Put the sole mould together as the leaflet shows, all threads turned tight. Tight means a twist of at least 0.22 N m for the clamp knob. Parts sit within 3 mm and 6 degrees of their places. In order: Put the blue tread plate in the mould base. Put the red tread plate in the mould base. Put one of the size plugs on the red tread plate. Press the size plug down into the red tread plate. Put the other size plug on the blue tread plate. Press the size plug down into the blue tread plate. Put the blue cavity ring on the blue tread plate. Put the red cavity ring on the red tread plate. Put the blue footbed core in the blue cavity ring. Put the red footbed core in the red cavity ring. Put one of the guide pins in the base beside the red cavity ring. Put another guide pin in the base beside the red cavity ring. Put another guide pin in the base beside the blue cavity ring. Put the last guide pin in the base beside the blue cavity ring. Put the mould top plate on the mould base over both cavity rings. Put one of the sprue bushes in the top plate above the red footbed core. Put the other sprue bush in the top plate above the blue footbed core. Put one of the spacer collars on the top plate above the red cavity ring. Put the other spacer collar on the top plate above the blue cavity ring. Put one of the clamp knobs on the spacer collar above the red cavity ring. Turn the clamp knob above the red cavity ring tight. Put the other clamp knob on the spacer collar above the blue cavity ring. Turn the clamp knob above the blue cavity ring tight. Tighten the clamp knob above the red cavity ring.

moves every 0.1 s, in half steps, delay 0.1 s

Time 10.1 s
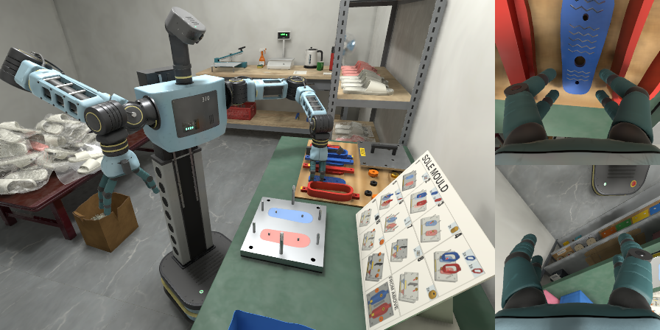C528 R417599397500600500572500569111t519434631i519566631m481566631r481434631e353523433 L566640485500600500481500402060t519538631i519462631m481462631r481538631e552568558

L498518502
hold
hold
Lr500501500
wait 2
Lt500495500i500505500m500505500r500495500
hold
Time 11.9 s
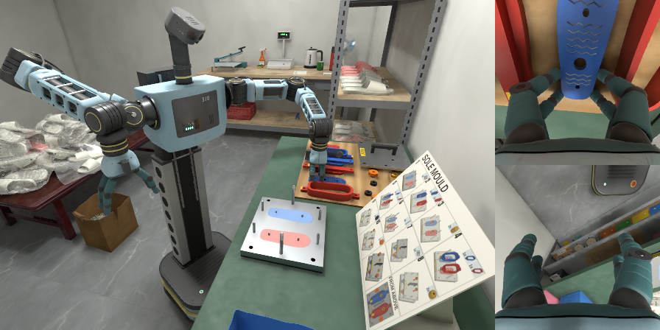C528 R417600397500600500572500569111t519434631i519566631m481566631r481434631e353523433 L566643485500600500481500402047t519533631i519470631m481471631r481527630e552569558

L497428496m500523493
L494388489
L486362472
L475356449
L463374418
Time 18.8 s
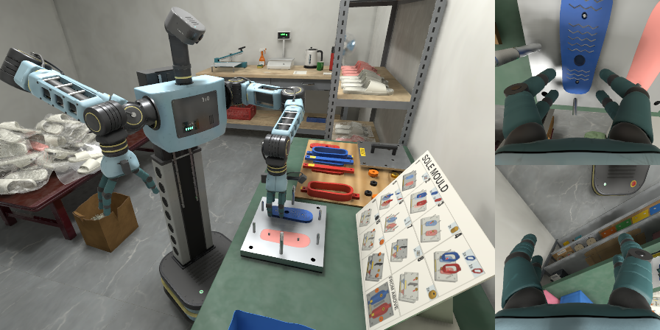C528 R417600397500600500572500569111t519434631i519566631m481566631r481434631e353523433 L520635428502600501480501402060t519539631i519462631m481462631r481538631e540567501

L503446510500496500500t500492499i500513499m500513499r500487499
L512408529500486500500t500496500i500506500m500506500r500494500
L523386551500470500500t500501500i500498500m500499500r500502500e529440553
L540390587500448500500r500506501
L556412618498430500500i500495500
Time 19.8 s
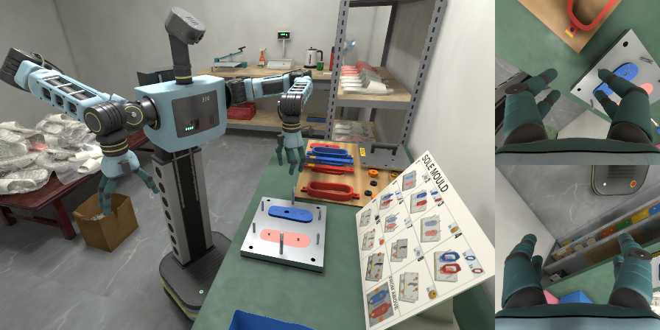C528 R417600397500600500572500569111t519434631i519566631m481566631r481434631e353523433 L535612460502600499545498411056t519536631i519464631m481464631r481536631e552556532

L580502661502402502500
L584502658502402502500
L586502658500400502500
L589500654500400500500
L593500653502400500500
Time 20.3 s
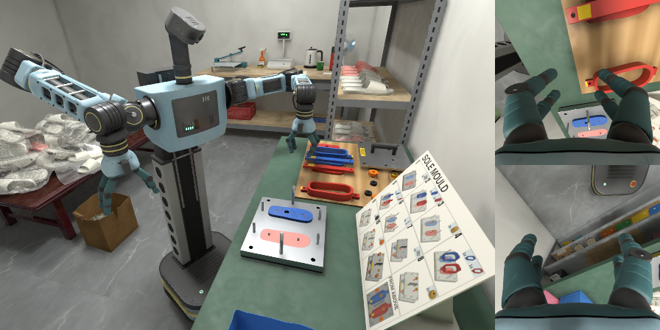C528 R417600397500600500572500569111t519434631i519566631m481566631r481434631e353523433 L552612491501600499590499457056t519536631i519464631m481464631r481536631e549561565

L599500650502402500500
L602502648502402502500
L606502645500402500500
L608502643502400500500
Re498500500 L610500641502400500500e465518539
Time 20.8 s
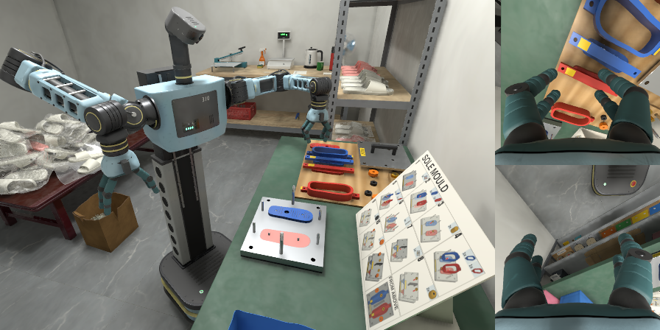C528 R417599397500600500572500569111t519434631i519566631m481566631r481434631e353523433 L569612516500600499599500516056t519536631i519464631m481464631r481536631e537566586

L612500640502400500500
L611504639502402500500
L611514637502404500500
L604540627502410500500
L592570615502418500500
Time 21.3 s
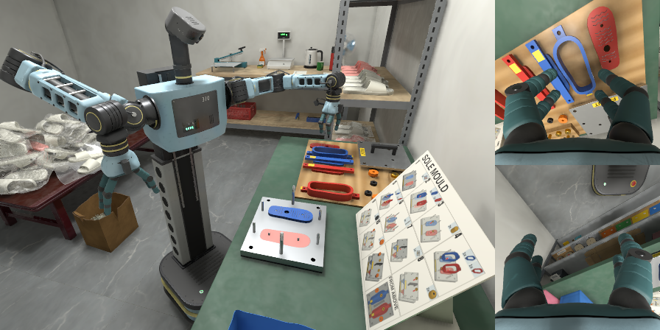C528 R417599397500600500572500569111t519434631i519566631m481566631r481434631e353523433 L594614546499600499563501578056t519536631i519464631m481464631r481536631e533568591

L568596588502438498500
L546606560502458498500
L525594535
L511570519502488498500
L503542508
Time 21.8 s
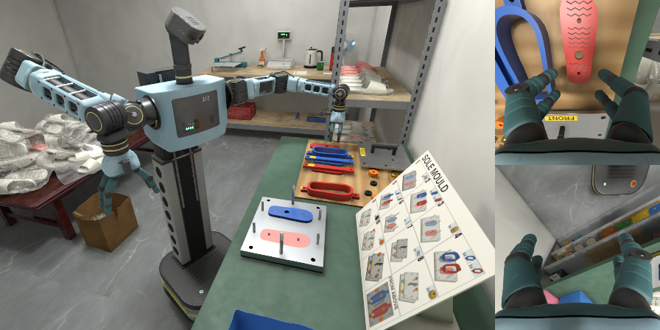C528 R417599397500600500572500569111t519434631i519566631m481566631r481434631e353523433 L605631560499600499533501595056t519536631i519464631m481464631r481536631e535567589

L498520502502498498500
hold
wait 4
L496498501
L496498499
hold
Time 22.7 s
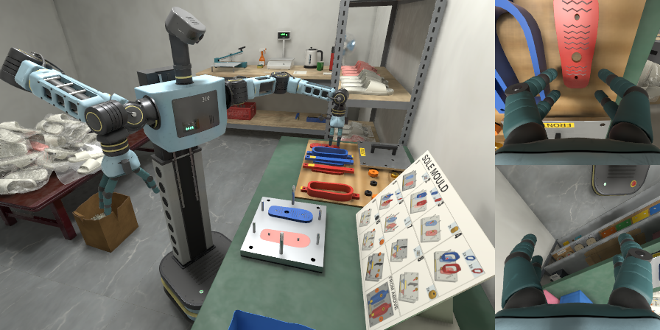C528 R417599397500600500572500569111t519434631i519566631m481566631r481434631e353523433 L606635560500600500531500595056t519536631i519464631m481464631r481536631e536568588

hold
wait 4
L496516499500502500500
L494534499
L494546499
L496544501500502498500
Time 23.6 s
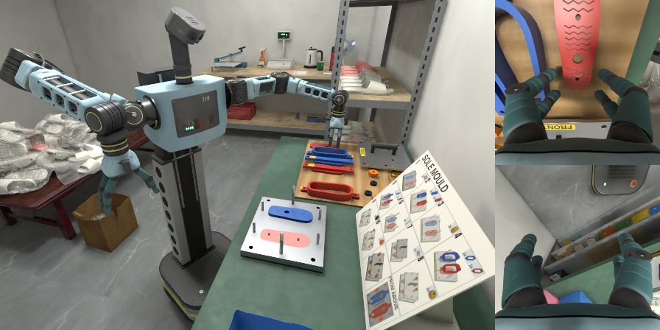C528 R417599397500600500572500569111t519434631i519566631m481566631r481434631e353523433 L605637560500600500532500595056t519536631i519464631m481464631r481536631e536568588

L498530500
hold
hold
hold
hold
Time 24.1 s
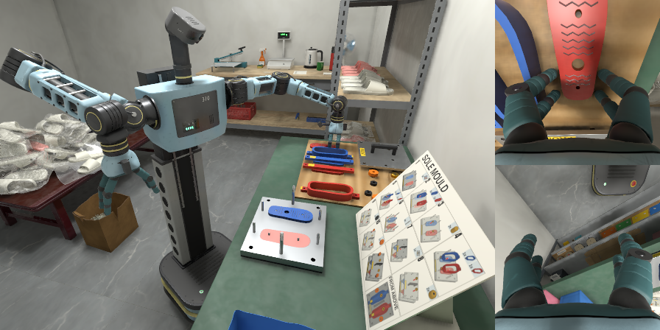C528 R417599397500600500572500569111t519434631i519566631m481566631r481434631e353523433 L605643560500600500533500594056t519536631i519464631m481464631r481536631e536568587

Lt500495500i500505500m500505500r500495500
hold
Lt500495500m500505500
Lt500501500i500505500m500505500r500495500
Li500501500r500495500
Lr500495500
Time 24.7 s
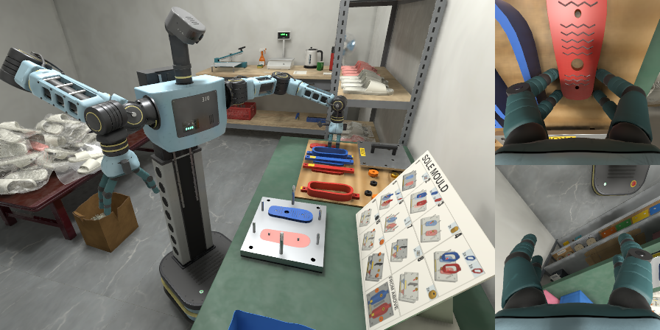C528 R417599397500600500572500569111t519434631i519566631m481566631r481434631e353523433 L605643560500600500533500594051t519533631i519466631m481469631r481534631e536568587

Lt500496499i500505499m500504499r500496499
Lt500489498i500515497m500514497r500486497
Lt500483497i500524494m500523493r500477494
Lt500483497i500526493m500525492r500475493
L498496502r500477493
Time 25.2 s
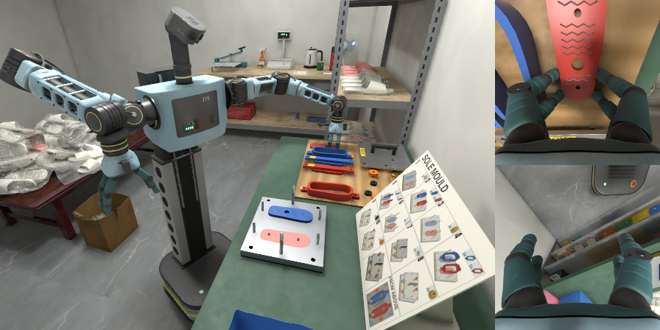C528 R417599397500600500572500569111t519434631i519566631m481566631r481434631e353523433 L605643560500600500533500594047t519532630i519468631m481472631r481529631e536568587

L498478502
L498454502
L498426500
L496408501
L496414501
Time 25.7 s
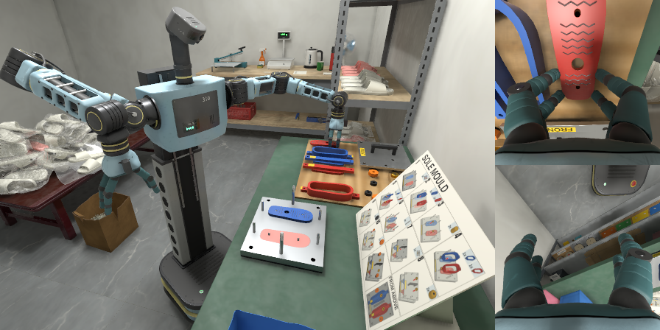C528 R417599397500600500572500569111t519434631i519566631m481566631r481434631e353523433 L605636560501600500533500594047t519532630i519469631m481472631r481529631e535568588

L496432499
L498458500
hold
hold
hold
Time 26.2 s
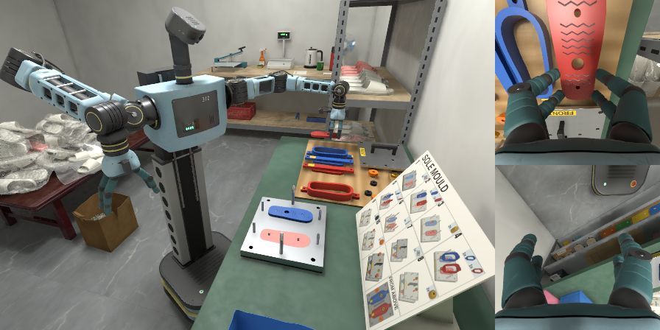C528 R417599397500600500572500569111t519434631i519566631m481566631r481434631e353523433 L605626560501600500533500594047t519532630i519469631m481472631r481529631e534567590

hold
B499501497
B497504489
B493508476
B489513462
B486517450
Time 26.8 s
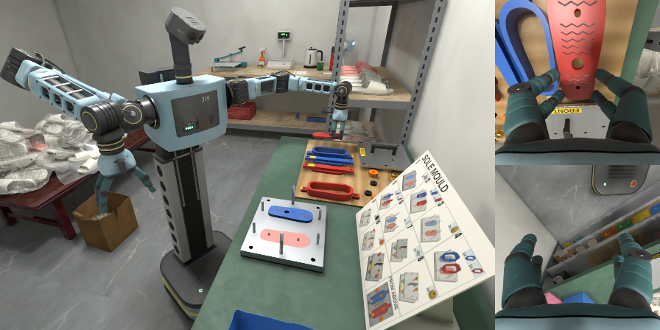C528 R412600400500600500575500566111t519434631i519566631m481566631r481434631e351523437 L607626554501600500537500593047t519532630i519469631m481472631r481529631e537567588

L496498503500500502500 B484521440
B482523432
B480526426
B479527421
B479528419
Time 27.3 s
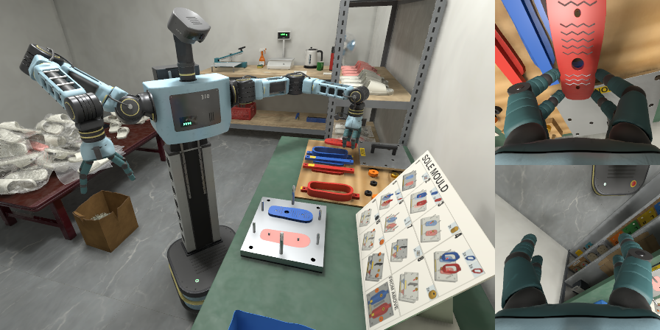C528 R390600422500600500589500546111t519434631i519566631m481566631r481434631e339523470 L615626527500600500557500582047t519532630i519469631m481472631r481529631e553567576

B479528419
B479527422
B480525427
B482523434
B485520443
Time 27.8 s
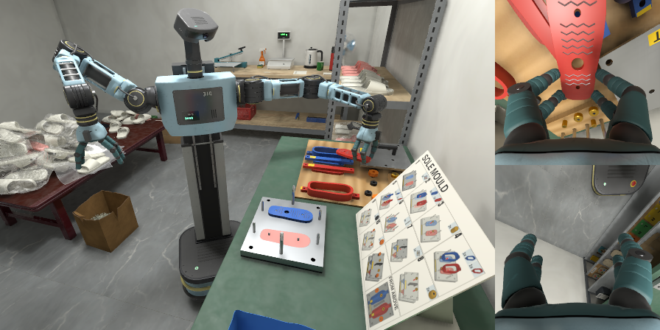C528 R370599454500600500598500520111t519434631i519566631m481566631r481434631e334523514 L615626493500600500578500563047t519532630i519469631m481472631r481529631e570567557

B488516454
B491511466
B494507478
hold
B499501498
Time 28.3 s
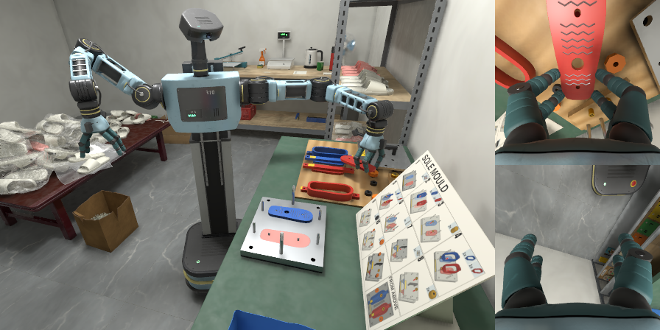C528 R364599470500600500600500507111t519434631i519566631m481566631r481434631e337523538 L612626477500600500585500552047t519532630i519469631m481472631r481529631e576567544

B499500499
B499501496
B499502494
B498503493
B497503492
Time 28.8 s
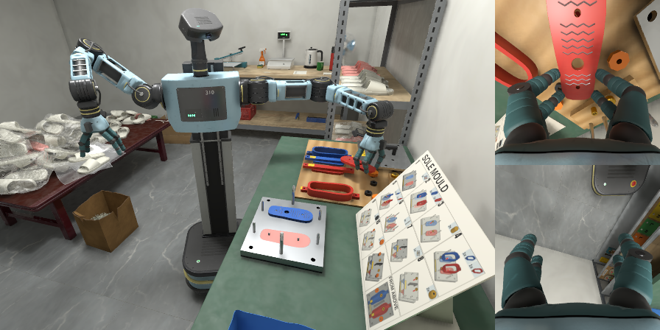C528 R363599472500600500600500506111t519434631i519566631m481566631r481434631e337523540 L612626475500600500586500551047t519532630i519469631m481472631r481529631e577567543

B497503490
B497503488
B496504487
B496505486
B496505485
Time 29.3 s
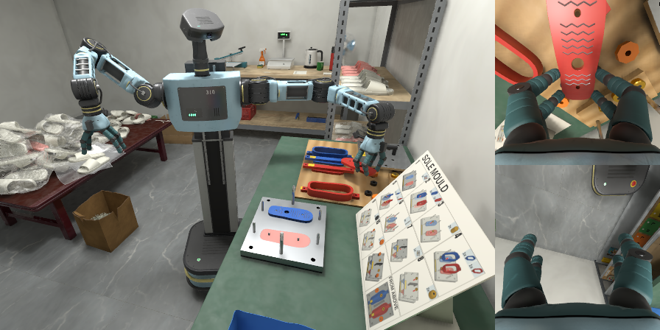C528 R362600477500600500600500502111t519434631i519566631m481566631r481434631e338523546 L610626470500600500588500548047t519532630i519469631m481472631r481529631e578567540

B496505484
B495506484
B495506483
B495506482
B495506481
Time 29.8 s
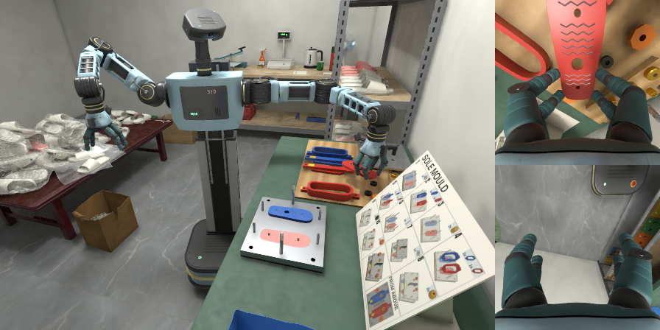C528 R360599484500600500600500496111t519434631i519566631m481566631r481434631e341523554 L608626464500600500591500542047t519532630i519469631m481472631r481529631e580567535

B494506481
B494506482
B495506482
B495506482
B495506481
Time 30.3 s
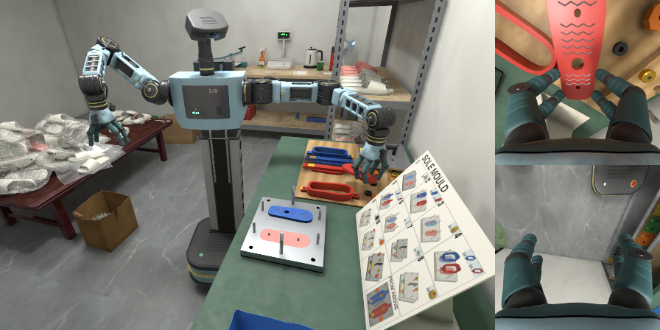C528 R359599493500600500600500490111t519434631i519566631m481566631r481434631e344523565 L605626457500600500593500537047t519532630i519469631m481472631r481529631e581567530

B495506482
B495506483
B495505484
B496505484
B496505485
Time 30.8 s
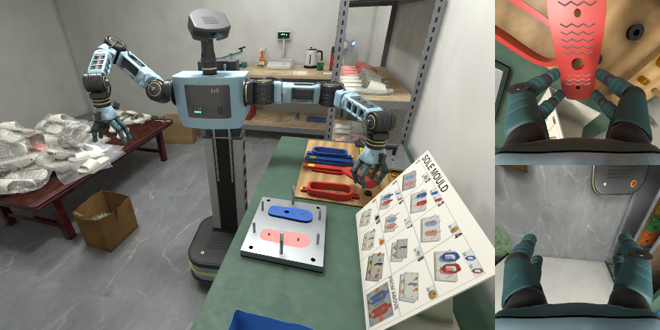C528 R358599502500600500599500483111t519434631i519566631m481566631r481434631e348523574 L601626449500600500595500530047t519532630i519469631m481472631r481529631e582567524

B496505486
B496504488
B497504489
B497503491
B498503492
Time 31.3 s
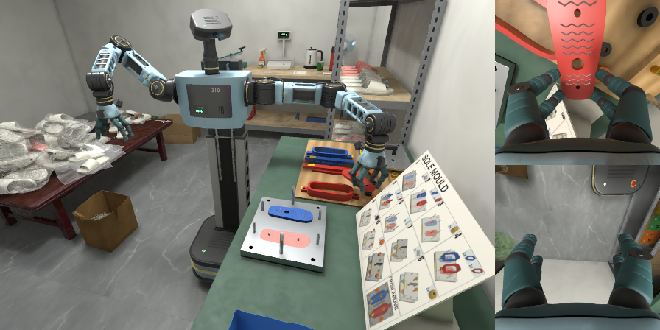C528 R358599508500600500598500479111t519434631i519566631m481566631r481434631e351523581 L598626444500600500597500526047t519532630i519469631m481472631r481529631e583567519

B498502493
B499502494
hold
B499500498
hold
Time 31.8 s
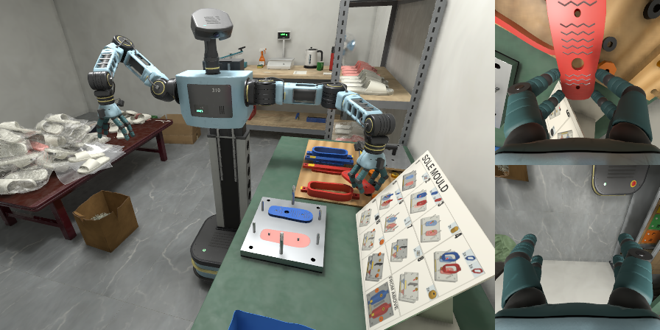C528 R358599510500600500597500477111t519434631i519566631m481566631r481434631e353523584 L597626442500600500597500524047t519532630i519469631m481472631r481529631e583567517

hold
hold
hold
hold
hold
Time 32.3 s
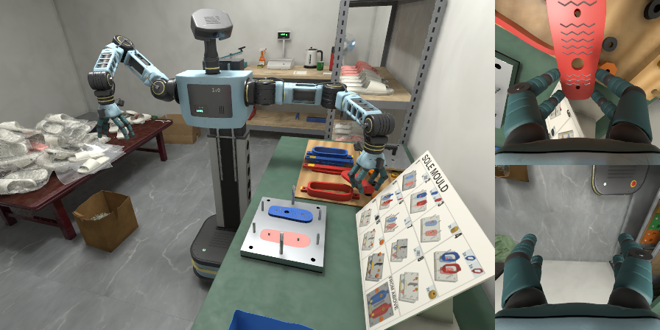C528 R358599511500600500597500477111t519434631i519566631m481566631r481434631e353523584 L597626442500600500597500524047t519532630i519469631m481472631r481529631e583567517

hold
hold
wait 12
L485480499500510500500
L463464494500522500500
L425458484500546500500
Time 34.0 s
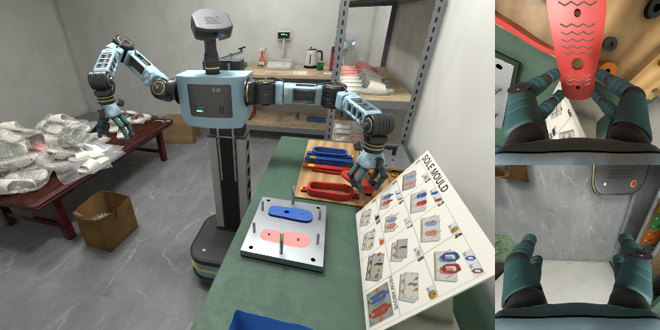C528 R358599511500600500597500477111t519434631i519566631m481566631r481434631e353523584 L596625442500600500598500522047t519532630i519469631m481472631r481529631e583567517

L391464477500568500500
L365476471500586500500
L352486467502596501500
L350492462502598501500
L350496457501600503500t500484496r500478494
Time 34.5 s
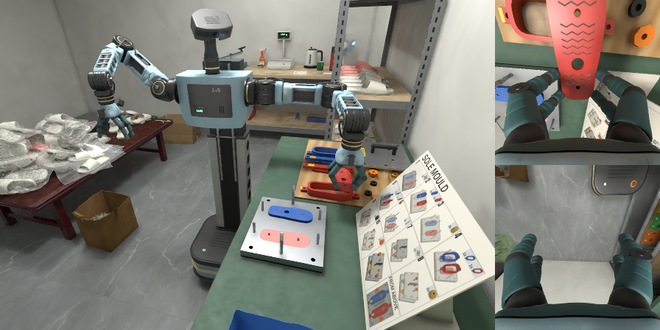C528 R358599511500600500597500477111t519434631i519566631m481566631r481434631e353523584 L574620436500600500596500472047t519532630i519469631m481472631r481529631e582566514

L353498450499600502500
L356498445499600502500
L359498437499598502500e445488405
L363496430499598502500e433484399
L366496423500598500500
